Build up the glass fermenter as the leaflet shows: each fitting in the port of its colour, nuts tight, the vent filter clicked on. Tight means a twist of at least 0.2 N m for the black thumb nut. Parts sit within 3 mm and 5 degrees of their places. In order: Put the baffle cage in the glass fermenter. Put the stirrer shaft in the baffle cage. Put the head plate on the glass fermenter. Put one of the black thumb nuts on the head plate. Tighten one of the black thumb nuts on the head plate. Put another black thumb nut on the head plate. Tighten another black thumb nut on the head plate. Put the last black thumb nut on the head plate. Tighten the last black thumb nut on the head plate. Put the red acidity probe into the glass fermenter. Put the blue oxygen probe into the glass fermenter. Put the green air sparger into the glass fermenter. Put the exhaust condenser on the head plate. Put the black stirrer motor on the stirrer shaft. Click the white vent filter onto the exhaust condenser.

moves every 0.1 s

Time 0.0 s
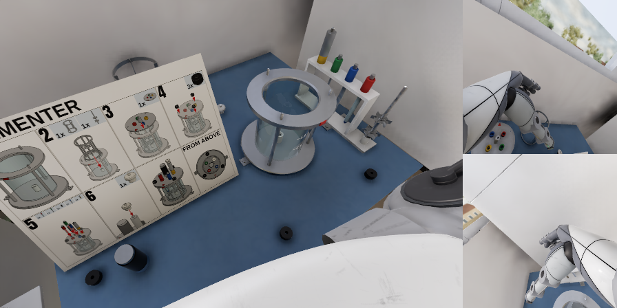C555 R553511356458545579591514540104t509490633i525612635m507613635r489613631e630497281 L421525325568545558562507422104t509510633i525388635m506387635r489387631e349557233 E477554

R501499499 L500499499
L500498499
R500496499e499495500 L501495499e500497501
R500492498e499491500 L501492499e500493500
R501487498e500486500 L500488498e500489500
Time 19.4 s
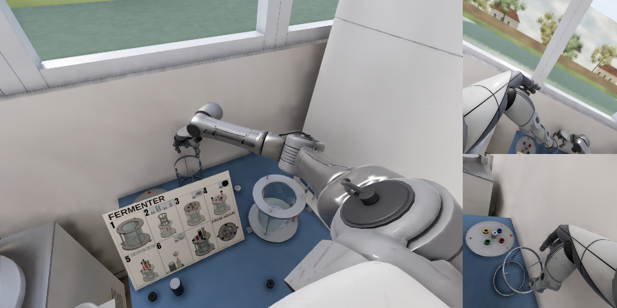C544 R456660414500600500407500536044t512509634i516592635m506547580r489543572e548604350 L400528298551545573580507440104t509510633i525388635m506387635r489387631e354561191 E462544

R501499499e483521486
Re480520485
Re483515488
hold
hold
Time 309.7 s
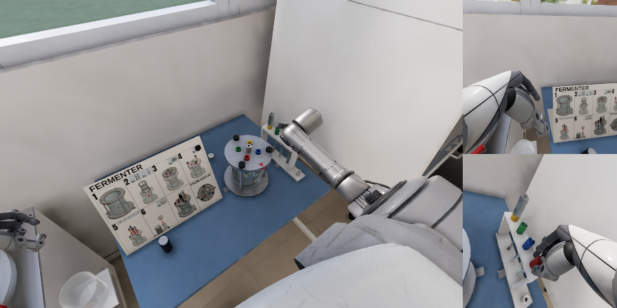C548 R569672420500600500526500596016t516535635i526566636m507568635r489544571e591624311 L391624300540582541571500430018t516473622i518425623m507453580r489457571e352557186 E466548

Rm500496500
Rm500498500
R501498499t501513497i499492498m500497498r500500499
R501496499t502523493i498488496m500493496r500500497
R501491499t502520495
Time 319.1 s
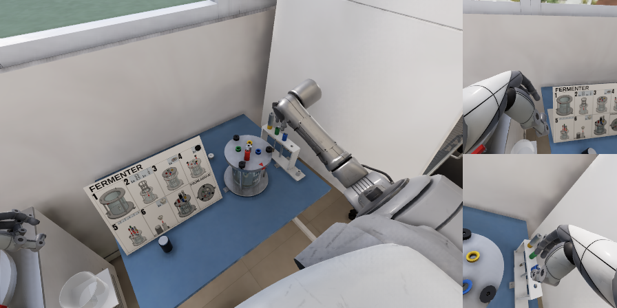C548 R553647422499600500500500600034t514526634i526576636m507576635r489543571e589621319 L391624300540582541572500430018t516473622i518425623m507453580r489457571e352557186 E466548

R526518521501519498500
R521519517501515498500
R513519510501510499500
R506514504
hold
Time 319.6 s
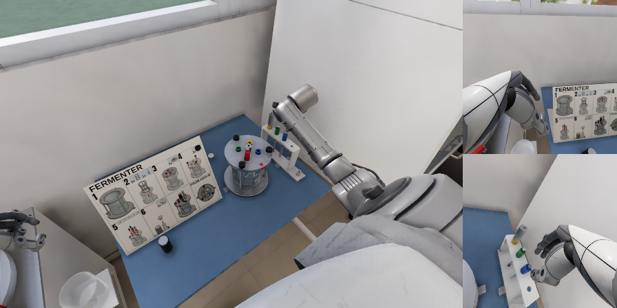C549 R562656430499600500522500597034t514526634i526576636m507576635r489543571e583622321 L391624300540582541572500430018t516473622i518425623m507453580r489457571e352557185 E466548

R501501499
hold
hold
R500501499
R500510499500501500500
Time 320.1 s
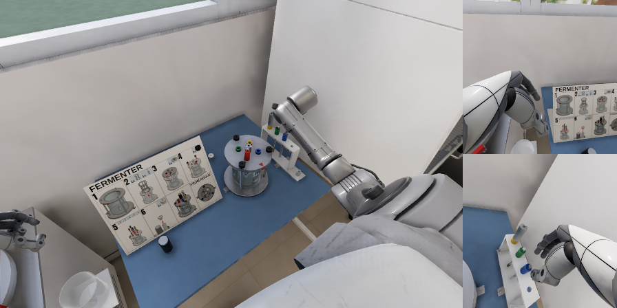C548 R562657430500600500522500597034t514526634i526576636m507576635r489543571e583622321 L391624300540582541572500430018t516473622i518425623m507453580r489457571e352557185 E466548

R500519499
R500525499
R501525499
R501523499500500500500
R500518499t500502500i500497500m500499500
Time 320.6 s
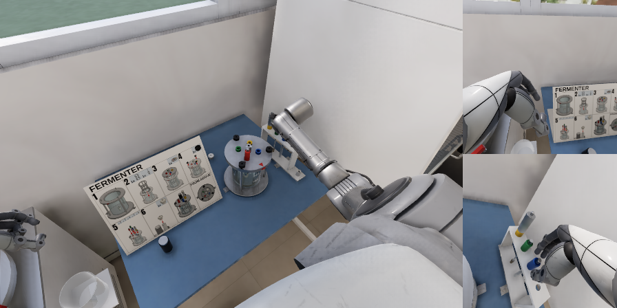C548 R562670430500600500523500597034t514526634i526575636m507576635r489543571e580624320 L391624300540582541571500430018t516473622i518425623m507453580r489457571e352557185 E466548

R500511499t501505500i500494500m500496500
hold
Rt501504500i500494500m500496500
Rt501504500i500494499m500496500
Ri500494499m500496500
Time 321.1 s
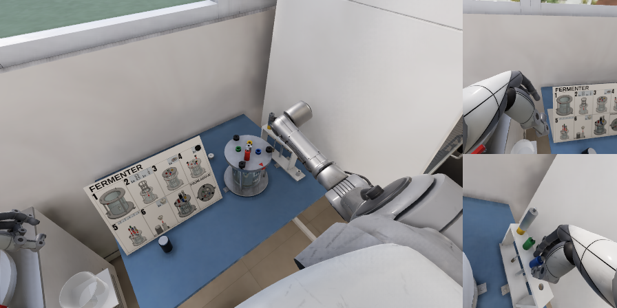C548 R562672430500600500523500597020t516532634i526566635m507570635r489543571e579625319 L391624300540582541571500430018t516473622i518425623m507453580r489457571e352557185 E466548

R500499499t501503500i500495500m500496500
Rt501503500i499498500m500496500
Rt500499500i499501500m500496500
Rm500496500
R501498499t500501500i500499500m499500500
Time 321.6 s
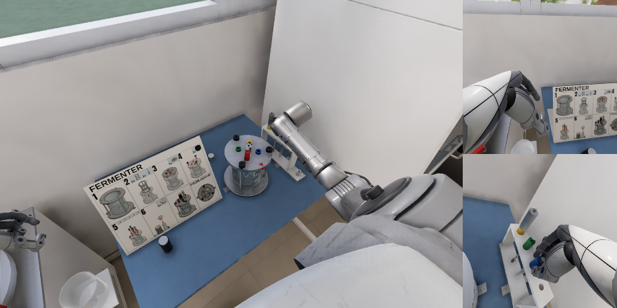C548 R562672430500600500523500597017t515532634i525566635m507565635r489543571e579625319 L391624300540582541571500430018t516473622i518425623m507453580r489457571e352557185 E466548

R501496499t501513497i499493498m499496498r500500498
R501491499t502522493i498489497m499492496r500500497
R500486499t502518494r500500497
R500479499t501519493i498489496m500491496r500500497
R500471499t501518494i498488496r500500497
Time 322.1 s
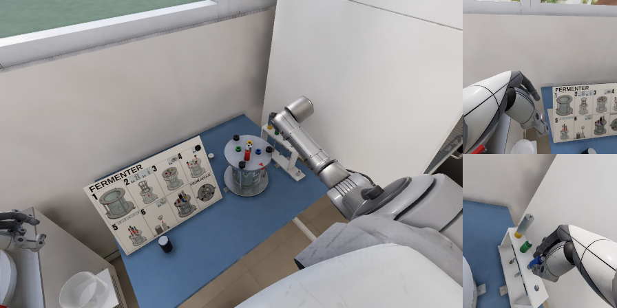C549 R562666430500600500523500597012t516536634i525564635m506565635r489543568e580624320 L391624300540582541571500430018t516473622i518425623m507453580r489457571e352557185 E466548

R500459499t501521492i498487495m500490495r500500497
R500450499t502524491i498486495m500489495r500500497
R500443499t502527489i498485494m500488494r500501497
R499441498t502526489r500501497
R495440494499498500500t502526489r500501497
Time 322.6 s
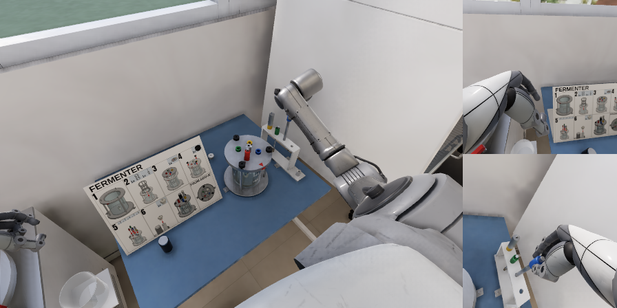C549 R562643430500600501523499597011t516536634i526563635m507564634r489544563e584619324 L391624300540582541571500430018t516473622i518425623m507453580r489457571e352557185 E466548

R488442488499496500500t502526489r500501498e505483515
R479450479499493500500t502526489e504488510
R471458472499490500500t502526489r500502499e501494505
R464468465499487500500t502526490e498500501
R460477462499485500500t502526490e496503499
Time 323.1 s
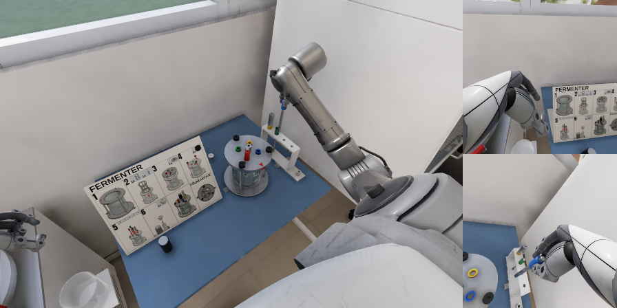C548 R548619417500600501507499600011t516536633i527563635m507564634r489546561e586615328 L391624300540582541571500430018t516473622i518425623m507453580r489457571e352557185 E466548

R458485460499485500500t502526490e494506498
R458490460499485500500t502526489
R462501464499487500500t502526489
R468513469499488501500t502526490
R480520481t502526490
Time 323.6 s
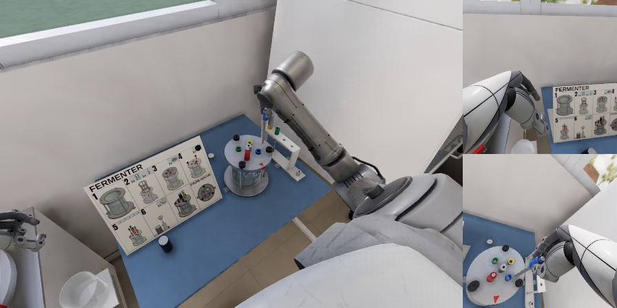C548 R530619400501600501484499599011t516536633i527563635m507564634r489547560e583620324 L391624300540582541571500430018t516473622i518425623m507453580r489457571e353557186 E466548

R491520491499497501500t502526490
R498512497499499500500t502526490
Rt502526490
R501500499t502526490m499488495
Rt502526490
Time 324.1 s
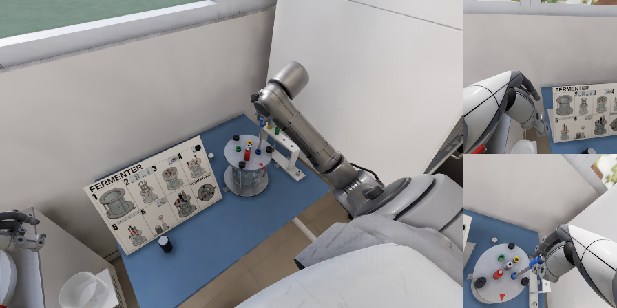C548 R529624399501600500483500599011t516536633i527563635m507564635r489547560e583622321 L391624300540582541572500430018t516473622i518425623m507453580r489457571e352557185 E466548

Rt502526490i496485494
Rt502526489
R500499499t502526489
R500504499501500501500t502526490
R501510499502500501500t502526490
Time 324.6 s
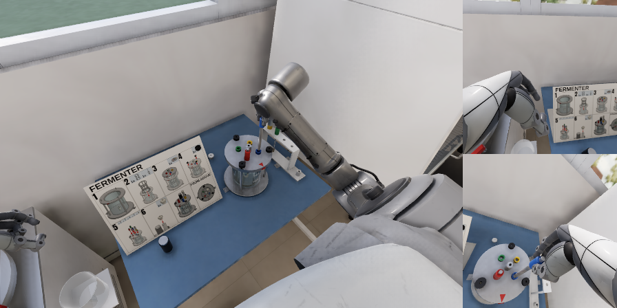C548 R528625399500600501483499599012t516536633i525564635m507564635r489547560e583623320 L391624300540582541571500430018t516473622i518425623m507453580r489457571e353557185 E466548

R501512499502500501500t502526490
R501511499t502526490
R501506499t502526490
Rt501526490
Rt501526490
Rt501526490
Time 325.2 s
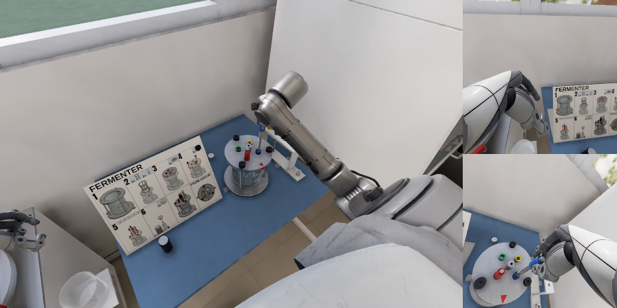C548 R528629399499600502483498599012t516536634i525564635m507564635r489547560e584625317 L391624300540582541572500430018t516473622i518425623m507453580r489457571e352557185 E466548

R501500499t501526490
R501510499t501526490
R501521499t501526490
R501531499t501526490
R500535499t501526490
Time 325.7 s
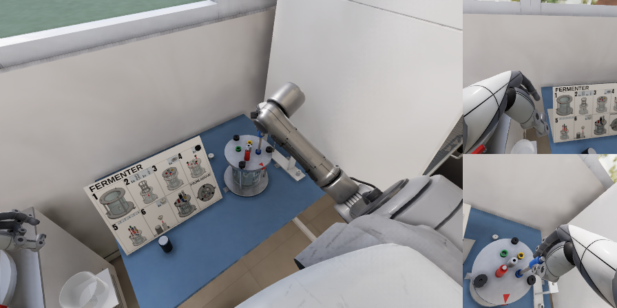C548 R529638399499600502483498599012t516536634i525563635m507564635r489547560e584627313 L391624300540582541571500430018t516473622i518425623m507453580r489457571e352557186 E466548

R500538498t501526490
R501537498t501526490
R501531498t501526490m499489495
R500525499t501526490
R500517499t501526490
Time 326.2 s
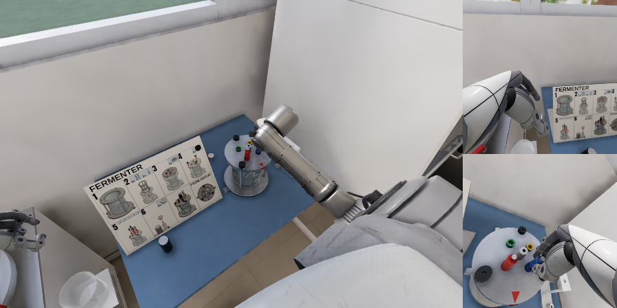C548 R528654399499600502483498599012t516536634i525564635m506564635r489547560e583632306 L391624300540582541572500430018t516473622i518425623m507453580r489457571e352557186 E466548

R501512499t501526490
R501506499t501526490
Rt500526490
Rt500526490
Rt500526490
Rt500526490
Rt500526490
Rt500520493i498488496m500492496
Rt500507498i499496499m500497499
Rt500499500i500501500m500501500
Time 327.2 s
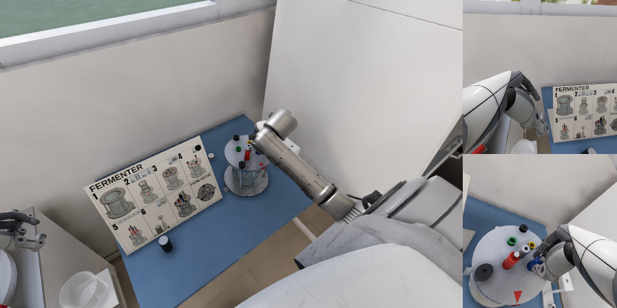C548 R528657399499600502483498599013t516535634i525564635m506564635r489547560e583633305 L391624300540582541571500430018t516473622i518425623m507453580r489457571e353557186 E466548

hold
Rt500499500i500501500m500501500
Rm500501500
Rt500498500i500503500m500503500
Rt499495500i500507500m500506500r500499503
Rt499495500i500508499r500499506
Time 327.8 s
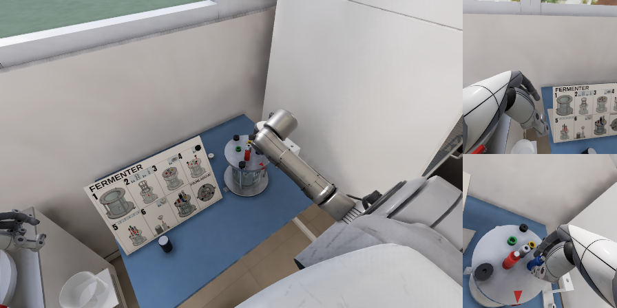C548 R529657399499600502483498599020t515532634i526568635m506568635r489546561e583633304 L391624300540582541571500430018t516473622i518425623m507453580r489457571e352557186 E466548

Rt500497500i500504500
R500497499r500499506
R500488499r500498505
R501476500r500498504
R502462502500501500500
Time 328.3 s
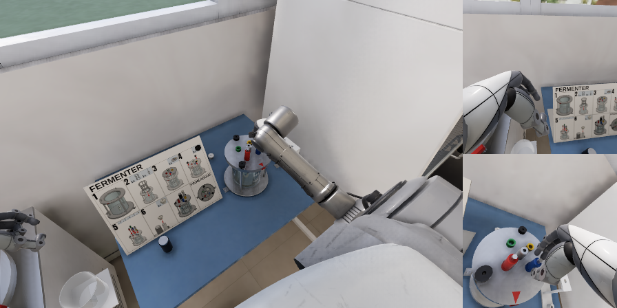C548 R528653399499600502483498599027t515529634i526572635m506572635r489544570e583632306 L391624300540582541571500430018t516473622i518425623m507453580r489457571e352557186 E466548

R505455506500503500500t500498500i500502500m501503500r500500501
R514464520500508500500t499497500i500503500m501504500e498484527
R523480534499513500500
R529492544499517500500
R530499546499518500500
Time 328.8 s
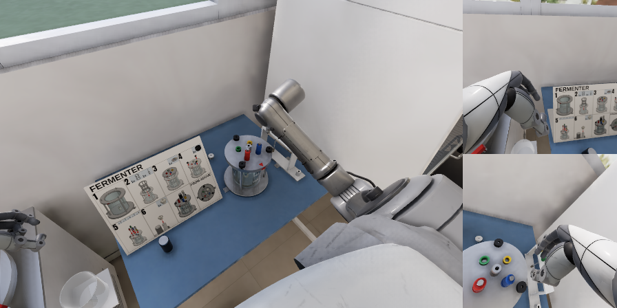C548 R536639412499600501499499600033t515526634i526575635m507576635r489544571e581625318 L391624300540582541572500430018t516473622i518425623m507453580r489457571e352557186 E466548

R530501546500519500500
R529503545500519500500
R529507544500518499500
R528514541501517499500
R521526531501513499500
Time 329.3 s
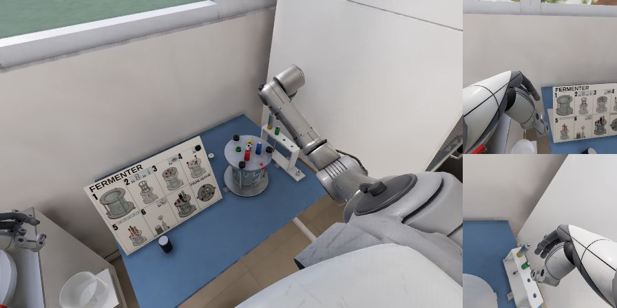C548 R551643435499600499531501595034t514526634i526575635m507576635r489544571e573618331 L391624300540582541572500430018t516473622i518425623m507453580r489457571e353557185 E466548

R514536519501509499500
R507534508
R502525501
R500514498
hold
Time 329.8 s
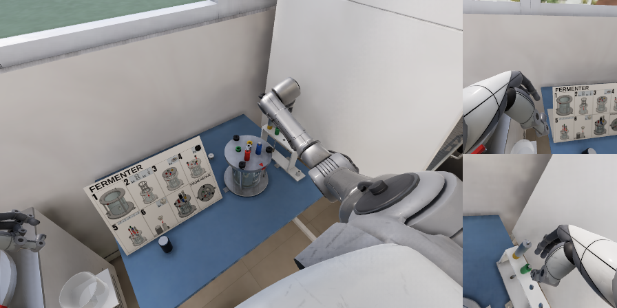C549 R555657440500600499538501592034t514526634i526575635m507576635r489544571e569618332 L391624300540582541572500430018t516473622i518425623m507453580r489457571e352557185 E466548

hold
hold
R499510498
R498520498
R498526497
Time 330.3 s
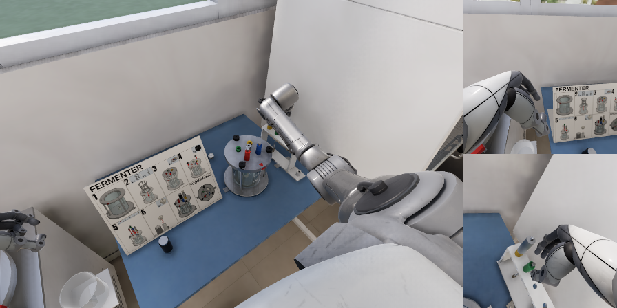C549 R554662440500600500538500592034t515526634i526575635m507576635r489544571e568619331 L391624300540582541572500430018t516473622i518425623m507453580r489457571e352557185 E466548

R498525498
R499523498501500500500e496503499
R500518499t500501500i500498500m500499500
R501511499t501505500i500495500m500496500
R501504499i500495500
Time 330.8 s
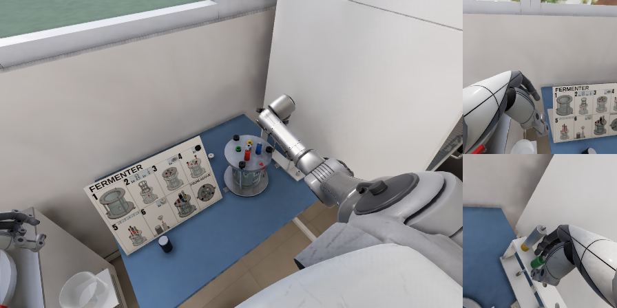C549 R554672440500600500538500592029t515528634i526572636m507574635r489544571e566621330 L391624300540582541571500430018t516473622i518425623m507453580r489457571e352557185 E466548

Ri500495500m500496501
Rt500503501i500495500m500496501
Rt500503500i500495500m500495500
Rt501503501i500494500m500494500
Rt501505500i500494500m500499500
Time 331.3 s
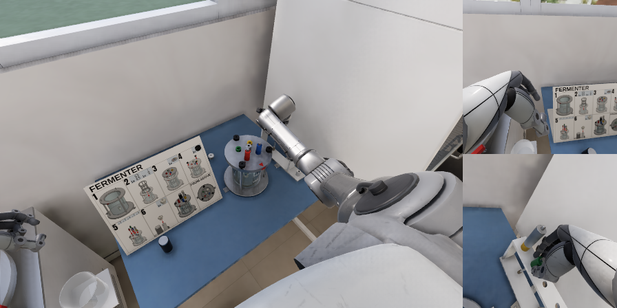C549 R554672440500600500538500592017t516533635i526565636m507567636r489544571e566621330 L391624300540582541571500430018t516473622i518425623m507453580r489457571e352557185 E466548

Ri500494500
Rt500502499i500499499m499498499
R500498499t501511497i499494498m499491497r500500499
R500496499t502520493i498490496m499488496r500500497
R500491499t502522492i498489496m500489496
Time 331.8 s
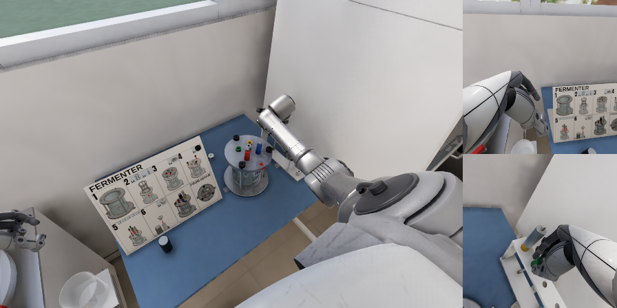C549 R554671440500600500538500592011t516536634i526561635m506566636r489544569e566621330 L391624300540582541571500430018t516473622i518425623m507453580r489457571e352557185 E466548

R501486499t502521492r500500497
R501480499t501520493m500488495r500500497
R501473499t501519493r500500497
R500462499t502521492i497490496m499487494r500500497
R500452499t502524491i497488496m499486494r500501497
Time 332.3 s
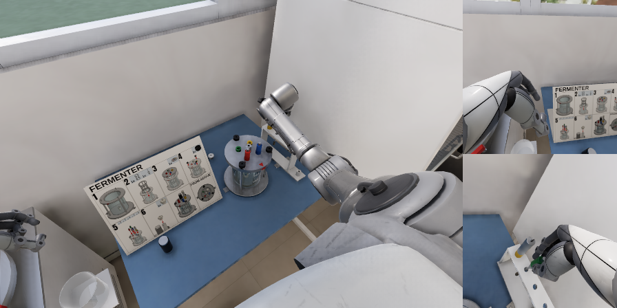C549 R554658440500600501538499592010t516537634i526561635m506567636r489544565e569619331 L391624300540582541571500430018t516473622i518425623m507453580r489457571e352557185 E466548

R500445499t502527489i497487494m499484492r500501497
R500443499t502527489r500501497
R498442497t502527488e504482515
R495443495499498500500t502527489i496488496r500501498
R487446488499494500500t502527489
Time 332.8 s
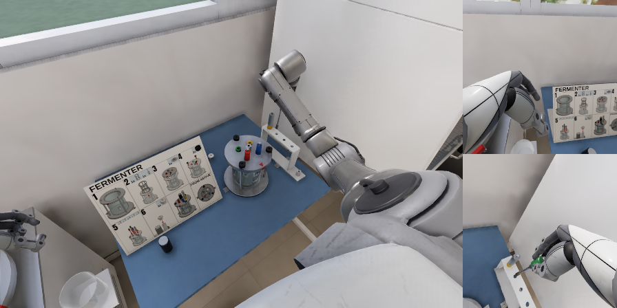C549 R552630439500600501537499593009t516538634i526560635m506567636r489545561e572613336 L391624300540582541571500430018t516473622i518425623m507453580r489457571e352557185 E466548

R478452481499491500500t502526489i496488495m500483492r500502499
R469463473499488500500t502527489
R462472468499486500500t502527489
R459480464499484500500t501527489
R458485463499483501500t501527489e494507496
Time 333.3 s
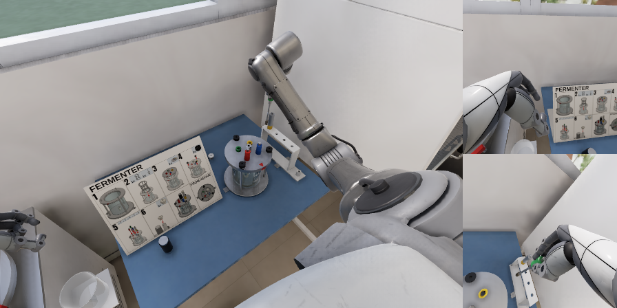C549 R535614424500600501514499599010t516537634i525560635m507567636r489547560e570613336 L391624300540582541571500430018t516473622i518425623m507453580r489457571e353557185 E466548

R458488463499483501500t501527489e493507497
R457490463499483500500t501527489e490507497
R457495463499483500500t501527489e488508496
R458501464499483501500t501527489
R464514468499486501500t501527489
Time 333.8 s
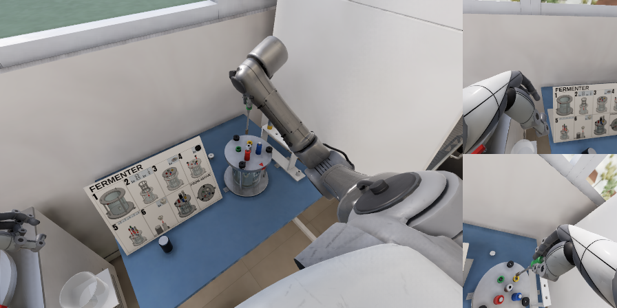C548 R514612406500600501485499599010t516537634i525560635m507567636r489547560e567617333 L391624300540582541571500430018t516473622i518425623m507453580r489457571e353557185 E466548

R473523476499489501500t501527489
R485526486t501527489
R495522494499497500500t500527489
R500513498t500527489
Rt500527489
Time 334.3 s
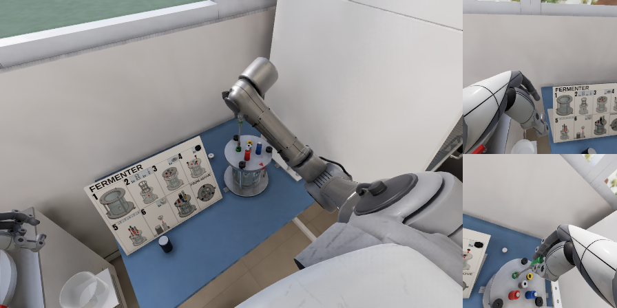C548 R508623401500600500477500597010t516537634i525560635m507567636r489547560e566623327 L391624300540582541571500430018t516473622i518425623m507453580r489457571e353557185 E466548

R500499499t500526489
Rt500526489
Rt500526489
Rt500526489
Rt500526489
Rt500526489
Rt499526489
R502499500t499526489
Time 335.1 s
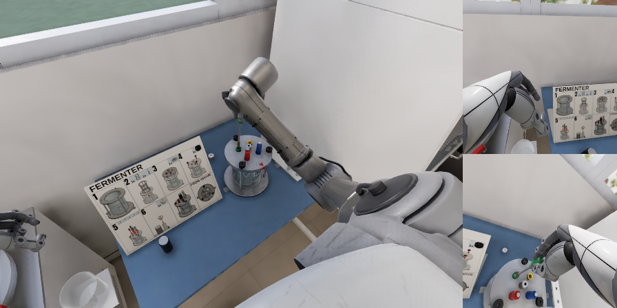C548 R508623401500600500477500597010t516537634i525560635m507567636r489547560e566623327 L391624300540582541571500430018t516473622i518425623m507453580r489457571e353557185 E466548

Rt499526489
Rt499526489
Rt499526489
Rt499526489
R500502500t499526489
R499507501500500499500t499526489i498489495m499483491
R499511501t499526489
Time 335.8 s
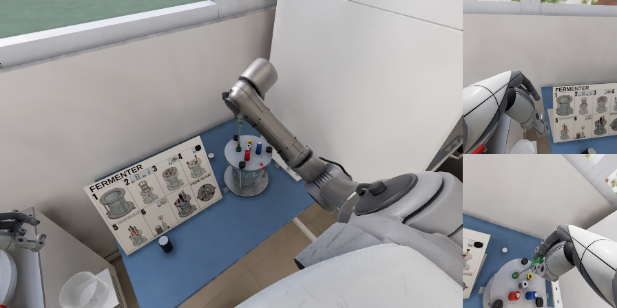C548 R508623402500600500477500597010t516537634i525560635m507566636r489547560e566623327 L391624300540582541571500430018t516473622i518425623m507453580r489457571e353557185 E466548

R500512501t498526489
R501509500t498526490i497489496
R501504499t498526490
Rt498526490
Rt498526489
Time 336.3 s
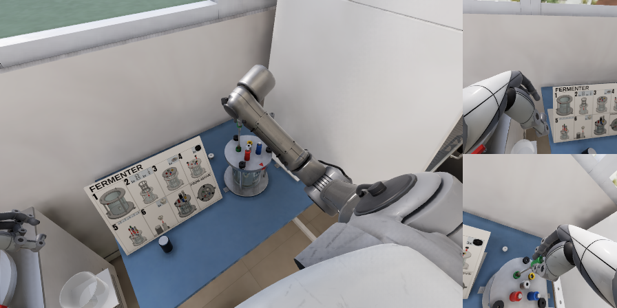C548 R508628402501600500477500597009t516537634i526560635m506566636r489547560e566625326 L391624300540582541571500430018t516473622i518425623m507453580r489457571e353557185 E466548

Rt498526489
R501501499t498526489
R501510499t498526489m500482491
R501522499t498526489
R501532499t498526489
R501537499t498526489m498483491
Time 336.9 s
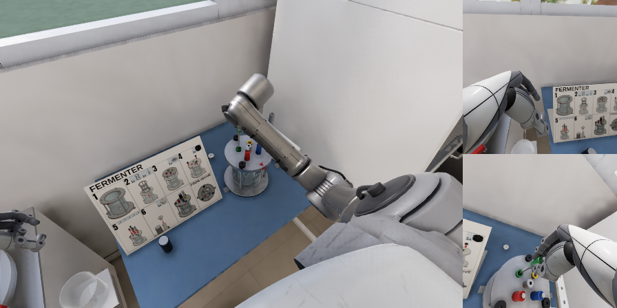C548 R508634403501600500478500597010t516537634i526559635m508567636r489547560e567627322 L391624300540582541571500430018t516473622i518425623m507453580r489457571e353557185 E466548

R501539499t498527489
R501538499t498527489
R500533499t498526489
R501527498t498526489
R501519499t497526489
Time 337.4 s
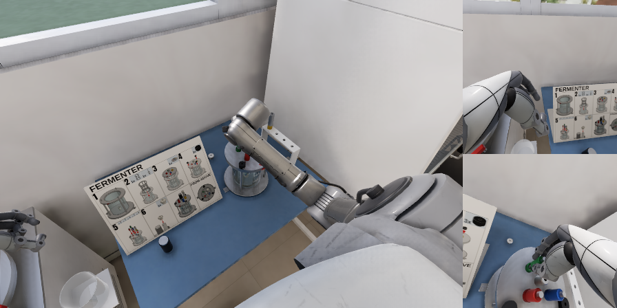C548 R508653403501600499477501597010t516537634i526559635m507566635r489547560e568632315 L391624300540582541572500430018t516473622i518425623m507453580r489457571e353557185 E466548

R501512499t497526489m499482491
R501506499t497526489
Rt497526489
Rt497526490
Rt497526490
Rt497526490
Rt497526489
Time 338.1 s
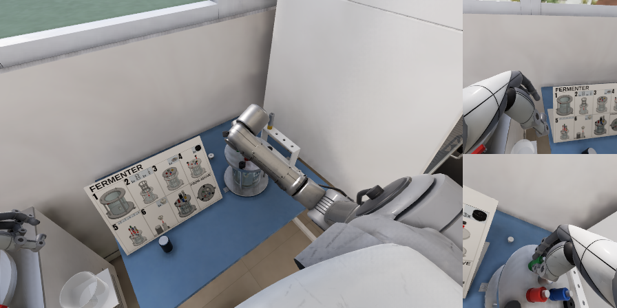C548 R508658403501600500477500597010t516537634i526559635m508566635r489547560e568633313 L391624300540582541571500430018t516473622i518425623m507453580r489457571e353557186 E466548

Rt498520493i498492497m499487494
Rt499507498i499497499m500495498
Rt500499500i500501500m500501500
hold
Rt500499500i500501500
Ri500501500m500500499
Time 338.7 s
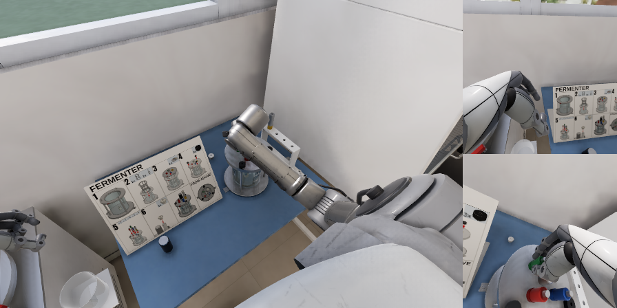C548 R508658402501600500477500597014t516535634i527561635m508569636r489547560e568633313 L391624300540582541571500430018t516473622i518425623m507453580r489457571e353557186 E466548

Rt500497500i500503500m500502500
Rt499493500i500510500m500506500r500499503
Ri500512500m499506500r500497506
Rt499497500i499509500m499503499r500497507
R500497500i499503500m499499499r500498507
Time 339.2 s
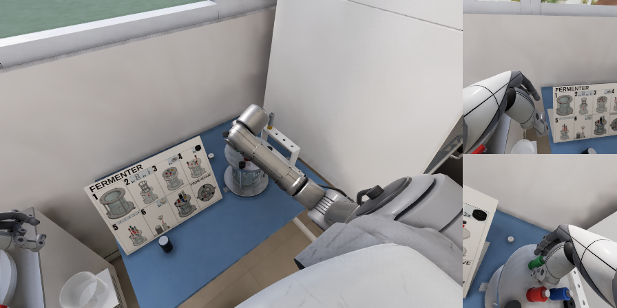C548 R508658402501600500477500597029t515529634i526573635m507574635r489544567e568633313 L391624300540582541571500430018t516473622i518425623m507453580r489457571e353557186 E466548

R500488500m500498500r500499505e501495508
R501475500t500497500i500502500m500501500
R504462502t499495500i500504500m500504500r500500502
R508455508500501500500m500504500
R519468521500502500500
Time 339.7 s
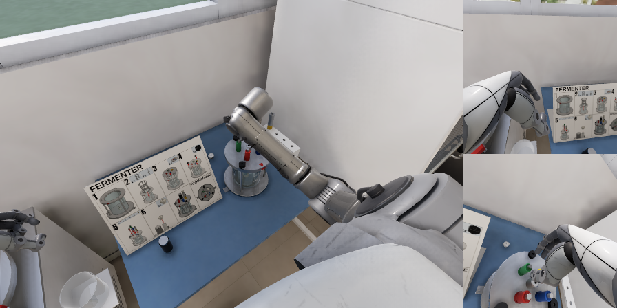C548 R510642405501600500478500598036t514525634i526577635m507577635r489543571e569629319 L391624300540582541571500430018t516473622i518425623m507453580r489457571e353557186 E466548

R530485534500503500500
R536499542499503500500
R537503543500503500500
R537505543501503500500
R537505542501504501500
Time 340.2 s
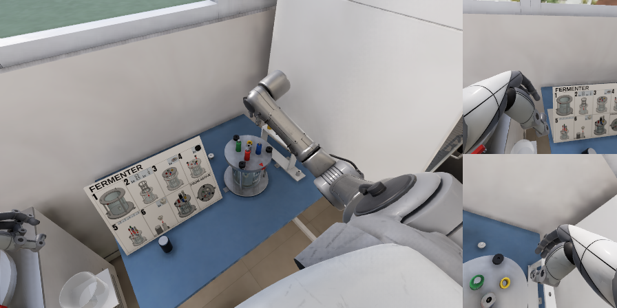C549 R527643426501600499483501599037t514524634i526577635m507577635r489543571e572621328 L391624300540582541572500430018t516473622i518425623m507453580r489457571e352557185 E466548

R537504543501504501500
R536505542501504500500
R535504540502503500500
R533504537502503500500
R526503529
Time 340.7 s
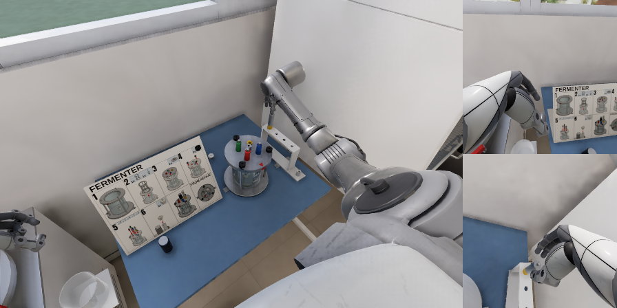C549 R545645447499600499489501599037t514524634i526577635m507577635r489543571e572611338 L391624300540582541572500430018t516473622i518425623m507453580r489457571e352557185 E466548

R518502520502502500500
R509501509
hold
R500499499
hold
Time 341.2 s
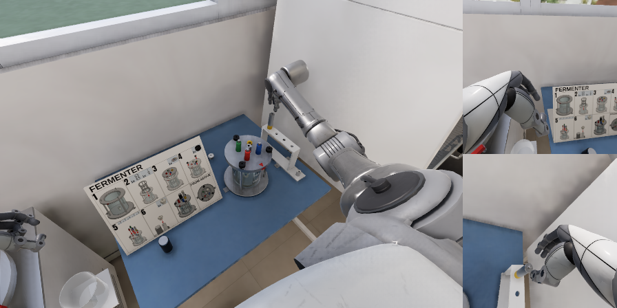C549 R548646451499600500490500600037t514524634i526577635m507577635r489543571e571607341 L391624300540582541571500430018t516473622i518425623m507453580r489457571e352557185 E466548

R500499499
hold
R500501498
R500509498
R500518498499500499500
R500524498
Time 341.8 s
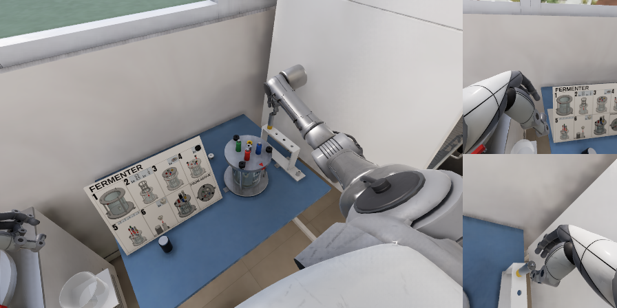C549 R548651451500600499490501600037t514524634i526577635m507577635r489543571e570608340 L391624300540582541572500430018t516473622i518425623m507453580r489457571e352557185 E466548

R499524498
R500523498
R500519498t500502500i500499500m500499500
R500511498t501505500i500496500m500495500
R500504499
